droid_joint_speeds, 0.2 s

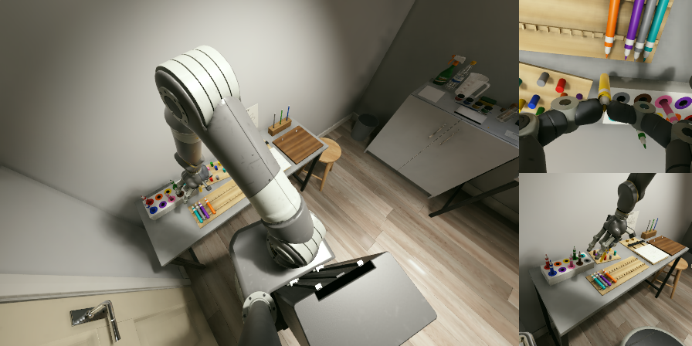R joints -27 33 0 122 5 15 -93, 503 244 926, 17 13 -98, -33 94 7, 3, tips 0 -15 158, 30 98 175, 0 12 160, -30 99 174. Torso joints 848. Base. Camera 3 129 1703, 48 -21 -85, -40 -92 0

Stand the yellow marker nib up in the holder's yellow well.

[-0.28, -0.07, -0.15, -0.56, -0.34, 0.97, -0.58, 1.00, 0.000, 0.000, 0.000, 0.000, -0.005, 0.002, 0.000, 0.000, 0.000, 0.000, -0.005, 0.004, 0.002, 0.000, 0.000, 0.00]
